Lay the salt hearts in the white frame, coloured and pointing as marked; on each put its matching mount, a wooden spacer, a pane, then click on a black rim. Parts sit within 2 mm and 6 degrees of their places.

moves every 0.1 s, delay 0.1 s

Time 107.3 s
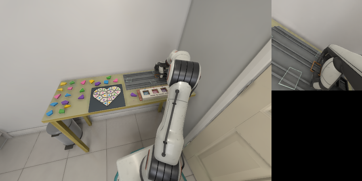C544 R550646449491600499475499597024t524535654i524598656m509562604r486558592l470556583e543555324

Rm500500496r500500496l500501497
Rm500500496r499501497l500501497
R499498499
R500492498
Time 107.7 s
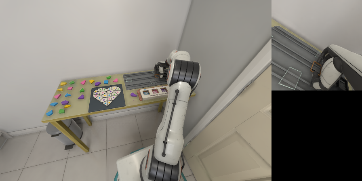C544 R550646449491600499475499597024t523535655i524598656m509562598r486558587l470557579e543555324

R501486496
R505481489
R509481480
R516486469
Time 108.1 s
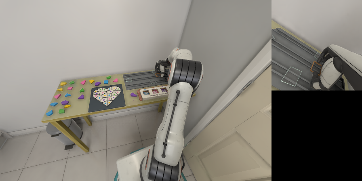C544 R552640446491600499475499597024t523535655i524598656m509562597r486558587l469557578e542553321

R520493460500501500500
R521497456
R521498455
R522499455
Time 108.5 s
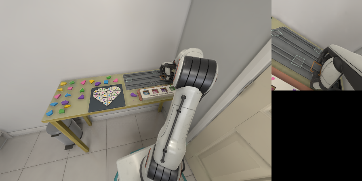C544 R560638430491600500476498597024t523535655i524598656m509562597r486558587l469557578e542545309

R521500456498500500500
R520500458498501500500
R519500462
R516502469
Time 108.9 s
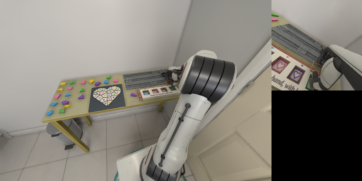C544 R570638412491600500477498597024t523535655i524598656m509562597r486558587l469557578e542539297

R512504475
R507506484
R504506491
R502504496
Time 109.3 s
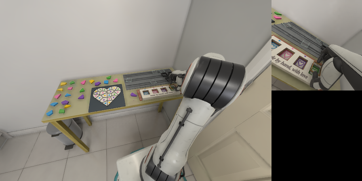C544 R574640403491600500477498597024t523535655i524598656m509562597r486558587l469557578e542538292

R500501499
hold
hold
hold
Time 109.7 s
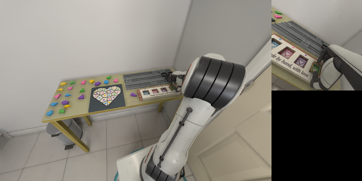C544 R575641402491600499477499597024t523535655i524598656m509562597r486558587l469557578e542538292

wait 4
R500503500
R500506500500501500500
R500507499
R500505499
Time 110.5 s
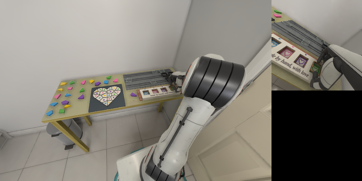C544 R575642403491600499478499597024t523535655i524598656m509562597r486558587l469557578e542538293

hold
R499500499
Rt501503499r500500499
hold
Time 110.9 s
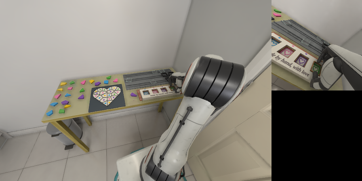C544 R575644402491600499478499597024t523535655i524598656m509562597r486558587l469557578e542538293

Ri500498500
Rt500501500i500499500
Rt500499500i500501500r500500501
Rt500498500i500502500
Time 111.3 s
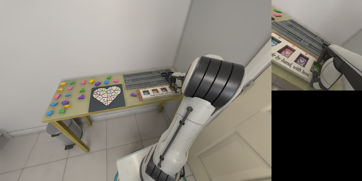C544 R575644403491600499478499597024t524535655i524598656m509562597r486558586l469557578e542538293

Rt500497500i500503500
Ri500502500m500500504r500500503l500500502
Rm500500506l501498504
Rm500500506r500500503l501498504
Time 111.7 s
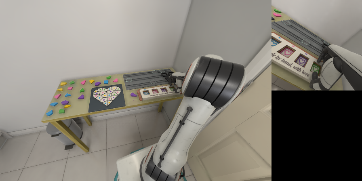C544 R575644403491600499478499597028t524532655i524601656m509562600r486558589l469557579e542538293

Ri499500500m500500504r500500503l501499503
Rr500500503l500500502
Rl500500502
Rr500499502
Rm500500501
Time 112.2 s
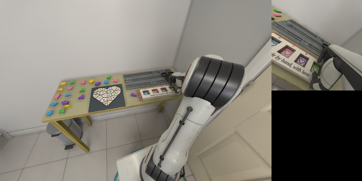C544 R575644403491600499478499597029t524532655i523601656m509562605r486557593l470555584e542538293

R499498500
R496494501
R490490503500501500500
R479489507500502500500
R467492510500503501500
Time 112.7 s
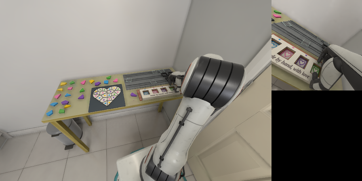C544 R577644409491600499478499598029t524532655i523601656m509562606r486557594l470555585e545540298

R458495514500504501500
R452497516500504501500
R450498517501504501500
R449499517501504501500
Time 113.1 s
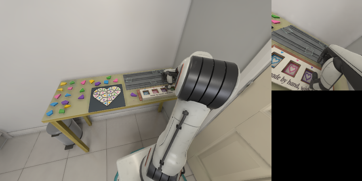C544 R556639409490599499484500599029t524532655i523601656m509562606r486557594l470555585e536536291

R449500517501505502500
R449499517501505502500
R449499517501504502500
R450499517501504502500
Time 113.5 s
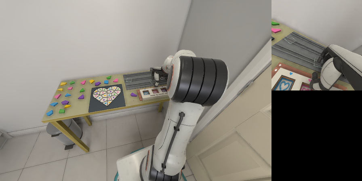C544 R533639417488599499491499600029t524532655i523601656m509562606r486557594l470555585e531536291

R450499516500505502500
R449499516500505501500
R450499517501504501500
R449500517501504502500
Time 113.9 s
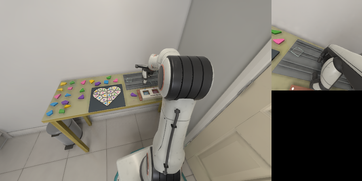C544 R512639424486599500498500600029t524532655i523601656m509562606r486557594l470555585e526537295

R452500516501504502500
R455501515501504502500
R462503513501504502500
R472506509501503502500
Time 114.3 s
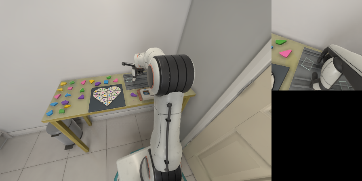C544 R490640431484599501504500600029t524532655i523601656m509562606r486557594l470555585e520540302

R483508505
R492509502501501501500
R498506500
hold
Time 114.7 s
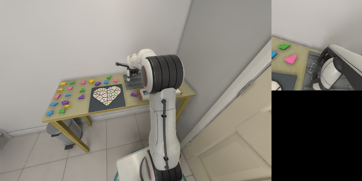C544 R481643434483599502507499600029t524532655i523601656m509562606r486557594l470555585e517542306

hold
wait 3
R501499499
hold
hold
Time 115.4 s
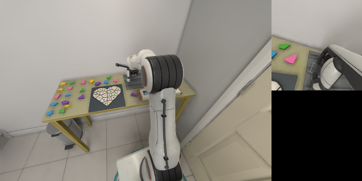C544 R481644434483598502507499600029t524532655i523601656m509562606r486557594l470555585e517542306

hold
R502502499
R502506498
R502507498
R501505499
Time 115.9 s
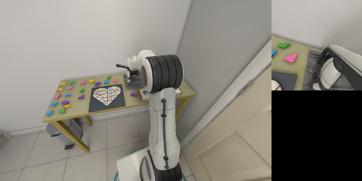C544 R482646434483598502507499600029t524532655i523601656m509562606r486557594l470555585e517542307

hold
hold
hold
Rt500506500i500497500
Rt501508500i501495500
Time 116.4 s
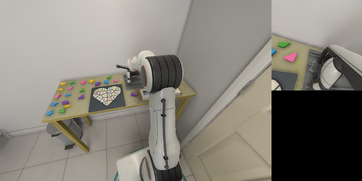C544 R482647434483598502507499600028t524532655i523601656m509562606r486557594l470555585e517543307

Ri501495500
Rt499500499i500499499
Rt499501498i500497498m500500497r500501497l501501498
Rm500500495r500500496l501501496
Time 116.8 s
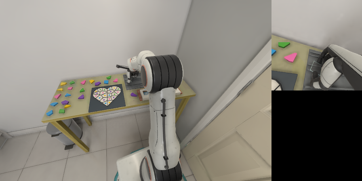C544 R482647434483598502507499600024t524535655i524599656m509562606r486557594l470555584e517542307

Rr500500496
Ri500498500m500500496r500501496l500500497
hold
Rm500500497r500501497l500501498
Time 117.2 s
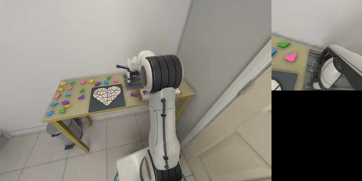C544 R482647434483598502507499600024t523535654i524599656m509562599r486558588l470556580e517543307

hold
R500498500
R501492499
R503486497500499500500
R509481489500498500500
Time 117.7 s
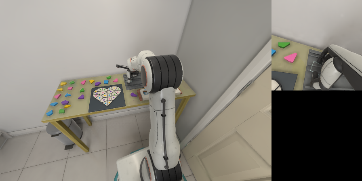C544 R482646434483598502507499600024t523535654i523599657m509562597r486558586l470557578e517542307

R516481480500496500500
R525486470500495500500
R531493463500493500500
R533498460499492500500
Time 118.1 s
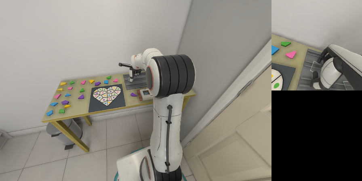C544 R489639426483599502502498600024t523535654i523599657m509562597r486558586l470557578e521538297

R534500460499492500500
R534500459499492500500
R533500460499492500500t501503500i500497499
R532500461499493500500
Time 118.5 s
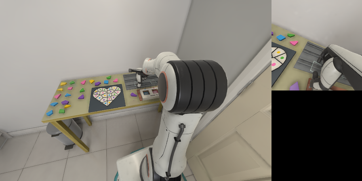C544 R503639409483599500490498600024t523535654i523599657m509562597r486558586l470557578e526534283

R529500464498493500500
R525501470498494500500
R519503477498495500500
R513506484
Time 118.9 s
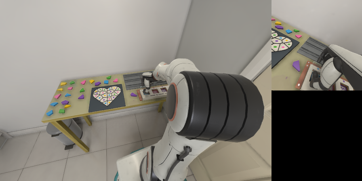C544 R515639394483598499481498598024t524535655i523599657m509562597r486558586l470557578e526533271

R507507491499498500500
R504505496
hold
R500500500499500499500
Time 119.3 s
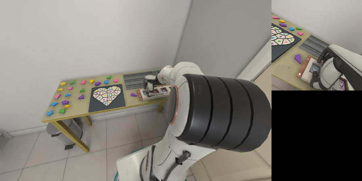C544 R519641390482598498477498597024t524535655i523599657m509562597r486558586l470557578e526533270

hold
hold
R500500499
hold
R500502500
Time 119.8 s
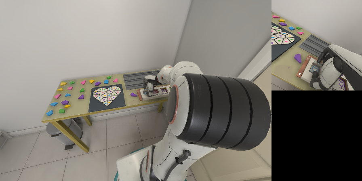C544 R519641389483599497477499597024t524535655i523599657m509562597r486558586l470557578e526533270

R499505500500501500500
R499506500
hold
hold
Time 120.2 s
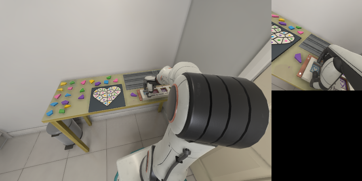C544 R519643390483599497478499598024t524535655i523599657m509562597r486558586l470557578e527533271

hold
R501499499
hold
R501499500
R500499500
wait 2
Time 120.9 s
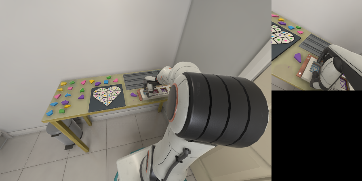C544 R519643390483599497478499598024t524535655i523599657m509562597r486558586l470557578e527533271

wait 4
Rt500501500i500499500
Rt501500500i500499500
Rt500499500i500501500
Rt500498500i500502500
Rt499497500i500503500m500500501r500500501l500500501
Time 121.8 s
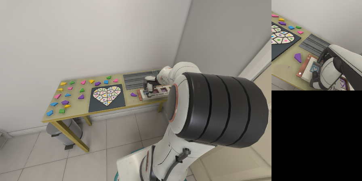C544 R519643390483599497478499598024t525535655i523599657m509562597r486558586l470557578e527533271

Rm500500504r500500503l500500502
Rm500500506r500498504l501498504
Rm500500505r500498504l501498504
Rm500500504r500500503l501499503
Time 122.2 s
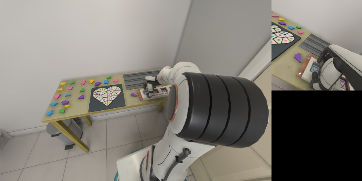C544 R519643390483599497478499598028t524532655i523602657m509562601r486557589l470556581e527533271

Rr499500502l500500502
Rr499501502
Rl500500501
Ri500499500
R500497501
R501492503
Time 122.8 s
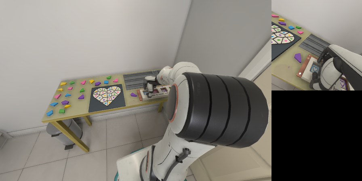C544 R519643390483599497478499598028t524532655i523602657m509562605r486557594l469555585e527533271

R505489509501499499500
R510491519501498499500
R514495529500497498500
R518498537500496498500
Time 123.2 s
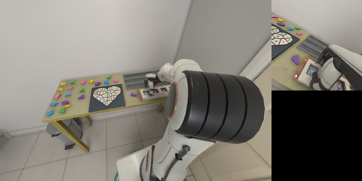C544 R521640394484599498477499597028t524532655i523601657m509562605r486557594l469555585e527533274

R520499541501496498500
R521500542502496497500
R520499541502497497500
R518500538502497498500
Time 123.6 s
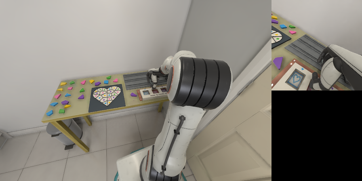C544 R529639411488599497470500596028t524532655i523601657m509562605r486557594l469555585e531536291

R515502531502497498500
R512506524502498498500
R507508515
R503509507
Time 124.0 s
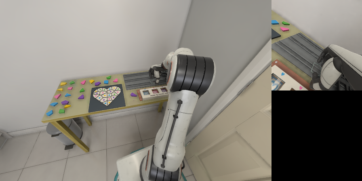C544 R536641425491600497466500594028t524532655i523601657m509562605r486557594l469555585e535541304

R501506501
R500503499
hold
hold
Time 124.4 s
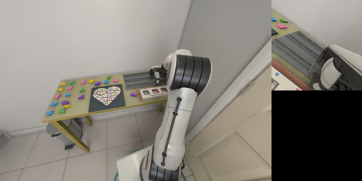C544 R537644428491600498466499594028t524532655i523601657m509562605r486557594l469555585e536542306

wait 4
R500498498
hold
R500499499
hold
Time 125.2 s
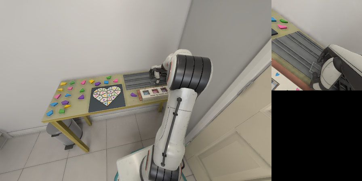C544 R537644427491600498466499594028t524532655i523601657m509562605r486557594l469555585e536542306

R500500499
R500503499500499500500
R501507499
R501507500
R500505499
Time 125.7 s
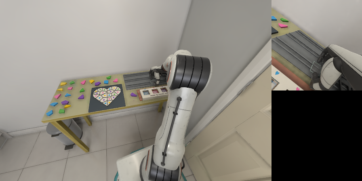C544 R537646427491600498465499594028t524532655i523601657m509562605r486557594l469555585e536543307

R500502499
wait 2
Rt500502500i500498500
Rt500508500i500496500
Ri501495500
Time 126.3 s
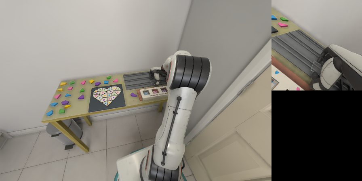C544 R537647428491600498466499594027t524532655i523600657m509562605r486557594l469555585e536543308

Rt500502500i500498500
Rt500501498i500497498m500500499r500500499l501500499
Rm500500496r500500496l501501497
Rm500499495r500500496l501500496
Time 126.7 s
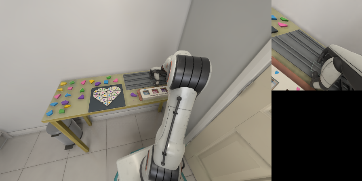C544 R537647428491600498466499594023t524535655i523598657m509562605r486557593l470555584e536543308

Rm500500495r500500496l500500496
Rr500501497l500501497
Rm500501497r500501497
hold
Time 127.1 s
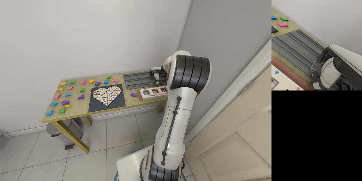C544 R537647428491600498466499594024t524535654i524598656m509562599r486557588l469556580e536543308

R500498499
R500492499
R500485497
R500480488500501500500
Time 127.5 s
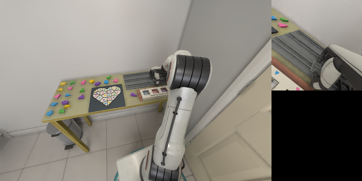C544 R537645427491600498466499594024t524535654i524598656m509562597r486558587l469557579e536543307

R499480477500502500500
R499486463500504500500
R500494454500505500500
R500499451499505500500
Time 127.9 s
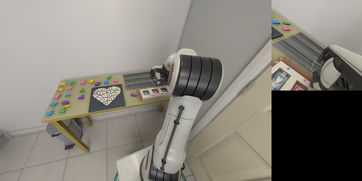C544 R537639416491600499470498595024t524535654i524598656m509562597r486558587l469557579e534538296

R499499454499504500500
R499501461499503500500
R500503469499503500500
R500506480
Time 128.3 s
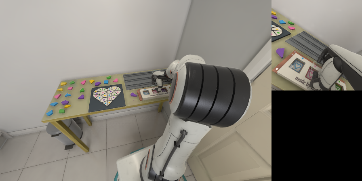C544 R537639398491600500476497597024t524535654i524598656m509562597r486558587l469557579e529533279

R500507489
R500505496498500500500
hold
hold
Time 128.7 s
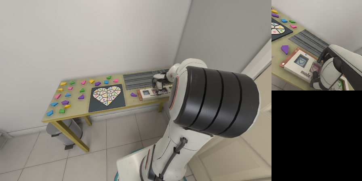C544 R538641394491600499477499597024t524535654i524598656m509562597r486558587l469557579e528533275

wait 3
R500500500
hold
R500500500
hold
hold
R500503500
